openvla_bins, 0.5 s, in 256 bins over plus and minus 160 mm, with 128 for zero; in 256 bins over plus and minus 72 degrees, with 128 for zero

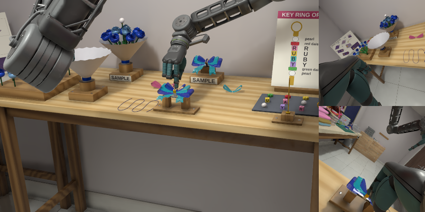R 55 -71 1523, -4 99 12, -40 10 -91, 0, tips 21 44 80, 18 46 124, 6 44 74, -10 40 67. L -258 -150 1274, 6 94 35, 37 30 -88, 96, tips 15 12 123, 21 -106 124, 4 -106 125, -13 -107 122. Base. Camera 1348, -6 -94 -34

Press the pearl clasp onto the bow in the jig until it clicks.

127 118 122 142 130 123 0 128 128 128 128 130 129 128 128 128 128 128 128 128 128 128 128 128 128 255 128 128 128 128 128 128 128 128 128 128 128 128 128 128 128
